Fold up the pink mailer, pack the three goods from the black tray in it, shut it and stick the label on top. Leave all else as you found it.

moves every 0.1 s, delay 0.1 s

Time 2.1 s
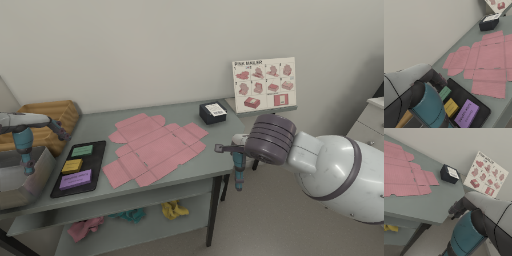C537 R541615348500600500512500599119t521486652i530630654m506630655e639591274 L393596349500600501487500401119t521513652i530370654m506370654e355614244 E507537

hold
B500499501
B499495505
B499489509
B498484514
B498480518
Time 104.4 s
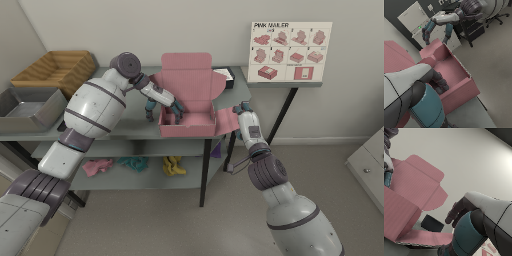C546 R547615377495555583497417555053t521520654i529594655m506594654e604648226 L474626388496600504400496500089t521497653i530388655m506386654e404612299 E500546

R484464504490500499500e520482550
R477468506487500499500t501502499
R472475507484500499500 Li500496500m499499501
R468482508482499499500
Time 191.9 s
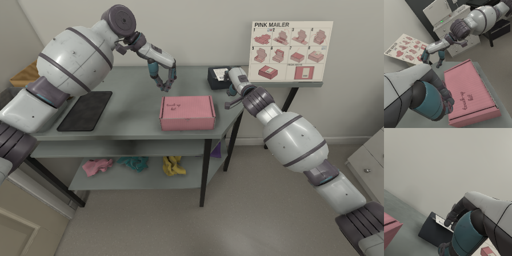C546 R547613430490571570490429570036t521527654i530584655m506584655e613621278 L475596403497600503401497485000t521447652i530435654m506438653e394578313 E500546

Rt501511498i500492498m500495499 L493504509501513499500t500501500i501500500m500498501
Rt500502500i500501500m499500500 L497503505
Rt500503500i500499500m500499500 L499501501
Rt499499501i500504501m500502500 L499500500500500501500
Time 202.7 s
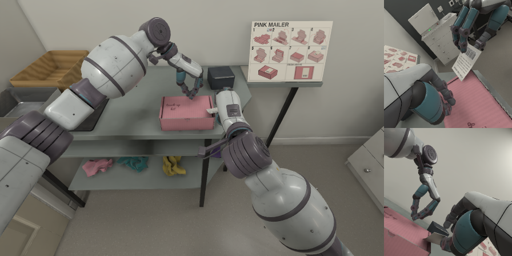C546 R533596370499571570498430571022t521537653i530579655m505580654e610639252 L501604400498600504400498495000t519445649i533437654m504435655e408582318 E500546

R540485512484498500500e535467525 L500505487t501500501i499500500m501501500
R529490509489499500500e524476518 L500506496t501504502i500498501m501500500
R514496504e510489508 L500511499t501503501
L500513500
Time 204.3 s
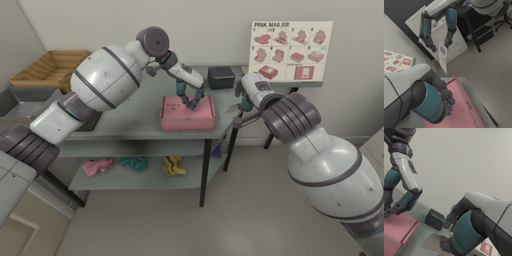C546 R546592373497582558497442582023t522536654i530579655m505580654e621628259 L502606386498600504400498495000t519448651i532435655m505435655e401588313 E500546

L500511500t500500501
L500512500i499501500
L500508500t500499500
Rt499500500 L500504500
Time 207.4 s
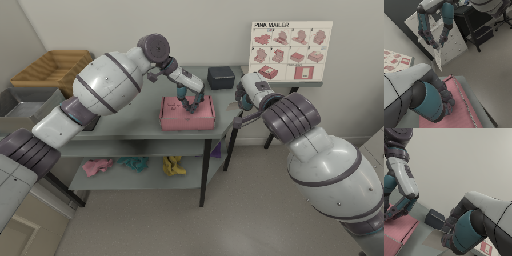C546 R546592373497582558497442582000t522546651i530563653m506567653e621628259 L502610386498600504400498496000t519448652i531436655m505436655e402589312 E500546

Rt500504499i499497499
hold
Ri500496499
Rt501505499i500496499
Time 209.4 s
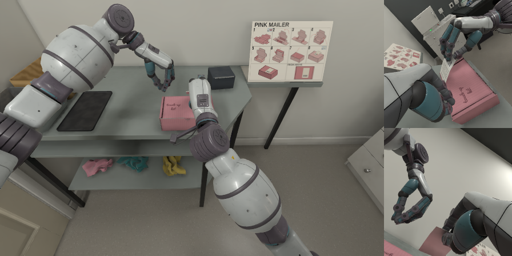C546 R504593388496543590498410543000t522547652i530563653m506565654e578649255 L474597404498600504400498496000t519448652i532435655m505435655e396577314 E500546

Li499502499
hold
R500502499 L504501500
R499508498500502500500e496502495 L519502501
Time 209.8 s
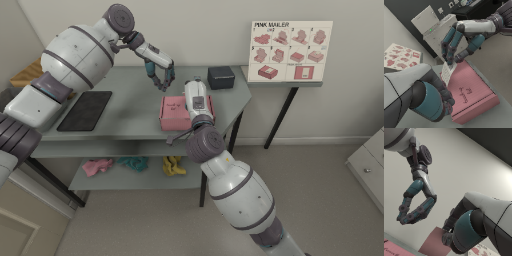C546 R504593388496542590498409542000t522547652i530563653m506565654e577650254 L474597404498600504400498495000t519448652i531435655m505435655e396577314 E500546

R498513497500504500500e499501496 L534503502
R498516497500504500500e503500498 L541503502
R500514497499503500500e501501497 L540503503
R499513496497502500500e499502496 L539503502
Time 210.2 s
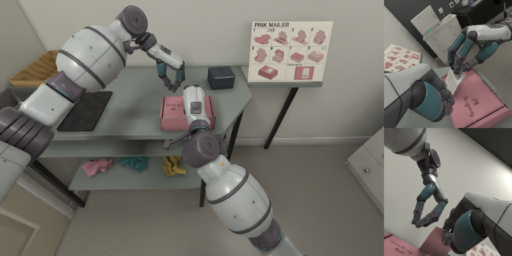C546 R503599387500543591500409543000t522547652i530563653m506565654e577650252 L488598405498600503400498496000t519447652i531435655m505435655e405578319 E500546

R499511496496501500500e500501497 L534503501
R500510496496500500500 L523502501
R501509497496500500500 L511503501
R500507498496500500500 L503510500
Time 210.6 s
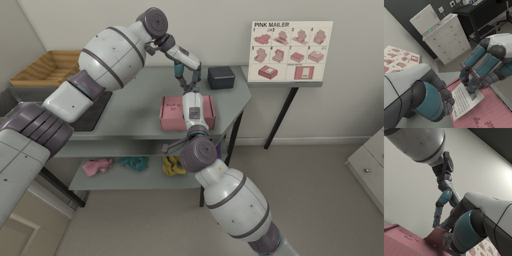C546 R503604385501547588501412547000t522547652i530563653m506565654e577651251 L500599406498600504400498496000t519447652i531435655m505435655e412578321 E500546

R499504498 L500517500
R500502499 L500521500
L500520500
L500516500
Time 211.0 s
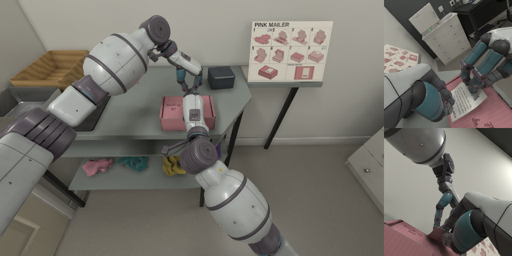C546 R503606384501550587501413550000t522547652i530563653m506565654e578651251 L501607406498600504400498496000t519447652i531435655m505435655e413582320 E500546

L500510500
L500504500
hold
Li500501500
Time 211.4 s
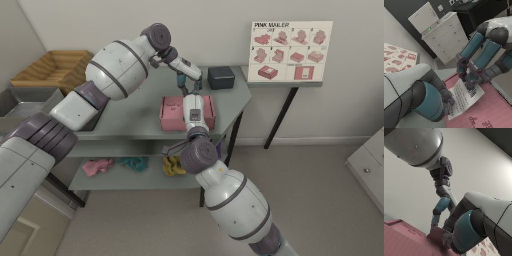C546 R503606384501550587501413550000t522546652i530563653m506565654e578651251 L501609406498600504400498496000t519448652i531436655m505436655e413583320 E500546

hold
Rt500505499i500496499
Rt500501500i500499500m500499500
Rt500499500i500501500m500501500
hold
Rt500499500i500501500m500502500
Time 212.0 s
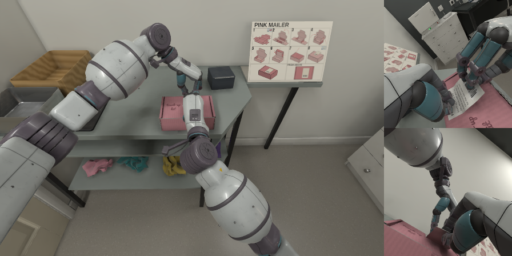C546 R503606384501550587501413550000t522545652i530563654m506565654e578651251 L501609406498600504400499495000t519448652i531436655m505435655e413583320 E500546

Rt500499500i500502500m500502500
Rt500496500i500504500m500504500 Lt500499499
Rt500490500i500511500m500510500
Rt500489501i500511501m500511501
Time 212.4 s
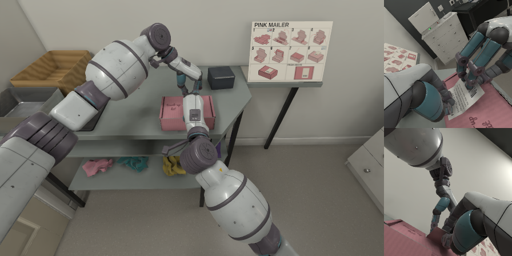C546 R503606384501550587501413550005t521543652i530566653m506568654e578651251 L501609406498600504400499495000t519448652i531436655m505436655e413583320 E500546

Rt500489501i500509501
hold
Rt500496500i500502500
Ri500501500
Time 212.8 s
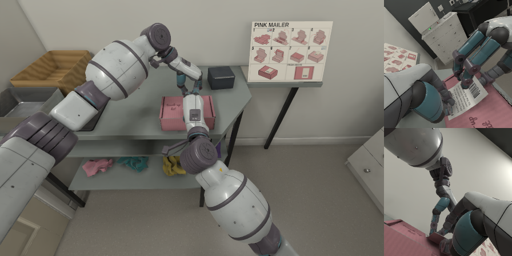C546 R503606384501550587501413550027t521531653i530577654m506578655e578651251 L501609406498600504400499495000t519448652i531436655m505436655e413583320 E500546

hold
Rt500501500
Rt500502500
Rt500503500
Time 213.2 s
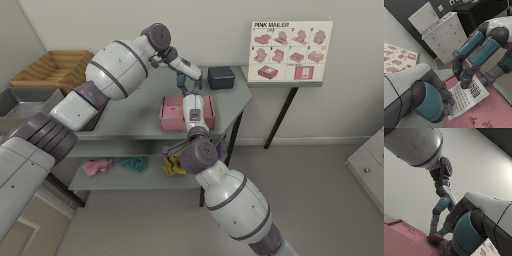C546 R503606384501550587501413550027t521530653i530578654m506578655e578651251 L501609406498600504400499495000t519448652i531436655m505436655e413583320 E500546

Rt500503500
Rt500503500
R500500498
R500500496t500502500 Li501500500
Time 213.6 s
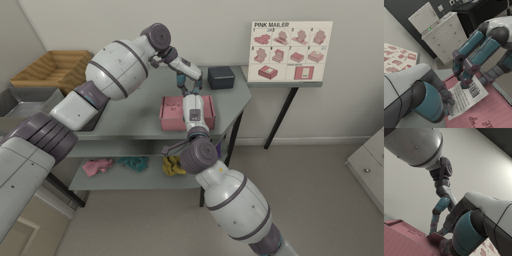C546 R503606384501550587501413550024t521534653i530578654m506578655e578651251 L501609406498600504400499495000t519448652i531436655m505436655e413583320 E500546

R500500495
R500499494
R500499493
R500500494
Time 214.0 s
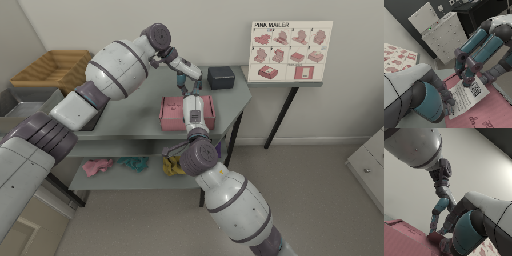C546 R503605382501550587501413550023t522534653i530578654m506578655e578651249 L501609406498600504400498496000t519448652i532437654m505436655e413583320 E500546

Li499499500
Lt501499500
hold
hold
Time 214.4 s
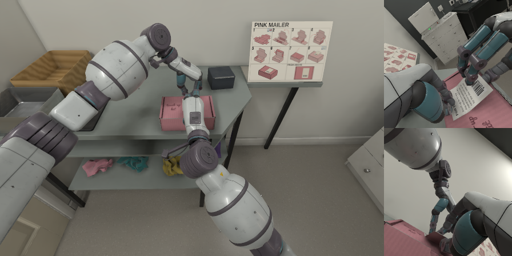C546 R503605381501550587501413550023t522535653i530578654m506578655e578652248 L501609406498600504400498496000t519448652i531436654m505436655e413583320 E500546

L500505501t502494498i500503499m501502499
R500500501499500500500 L500506501t503482494i499511496m501506497
R500500502494500500500 L499507501t505471488i498517492m501510495
R501499503490500500500e501494516 Lt505471487i498518491
R501499503487500500500 Li497517491
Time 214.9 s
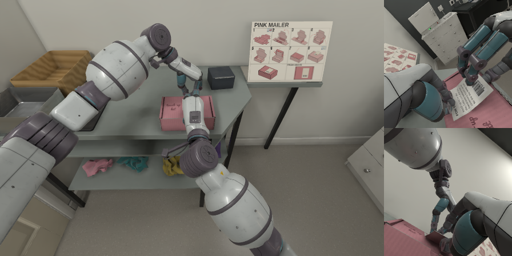C546 R503605381501554584501416554023t522535653i530578654m506578655e578651252 L501610406499600504400499495000t519444651i532438654m506436654e413583320 E500546

R500501503486500500500t499500500 Lm501510495
R500500504485500500500 Lt510473488
R500500504485500500500t499500500e493492524
R500501504485500500500e494490525
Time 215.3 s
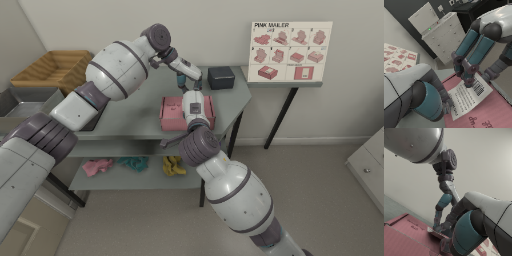C546 R504606382501570571501429570023t522535653i530578654m506578655e576648261 L501610406498600504400499496000t516445651i526437653m505436655e413583320 E500546

R500501504485500500500e501486528 Lt508479491i503514494m501507496
R500500504485500500500t500501500e506482532 Lt507486494i504509496m501505497
R500501504486500500500e501484529 Lt505494498i503504499m500502499
R500501503487500501500t500502500e495488523 Lt503502500i501498501m500499500
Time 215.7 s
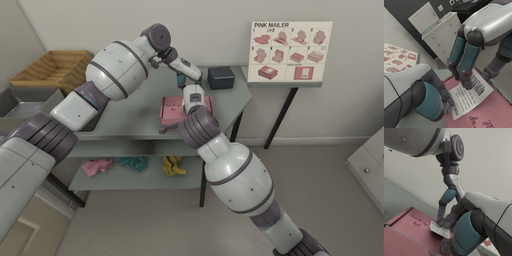C546 R504607383501584554501446584022t521535653i530578654m506578655e577641273 L501610406498600504400499495000t518445651i531438653m505436654e413583320 E500546

R500501502488500501500t500502500e498488521 Lt502504501i501496502m499498501
R500501500492500500500 Lt502503500
R501501499
R500501498
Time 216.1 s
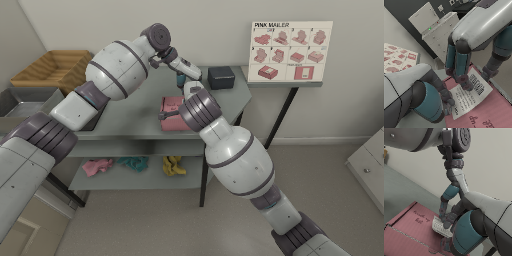C546 R504607382500591542501458591020t521537653i530578654m506578655e576638278 L501609406498600504400499495000t518448651i531438654m505435654e413583320 E500546

hold
hold
Lm500499500
hold
R500501498 Lm501500500
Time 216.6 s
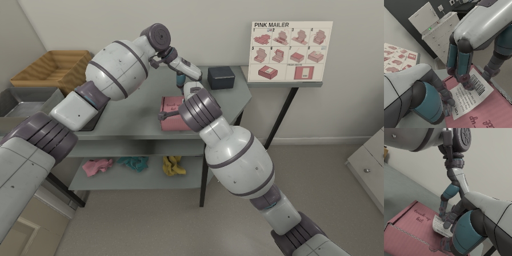C546 R504607382500591542501458591020t521538653i530578654m506578655e576638278 L501609406498600504400499495000t518449651i531438654m505435654e413583320 E500546

R500501494
R500501492e504501497
R501500492
R501493490 Lm500501500
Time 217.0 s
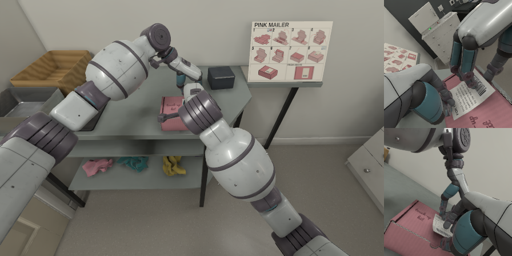C546 R504607379501591542501458591020t521538653i530578654m506578655e577639277 L501609406498600504400499495000t518449651i531438654m505435654e413583320 E500546

R501487488
R500483489
R500483491
R500489495 Lm500501500
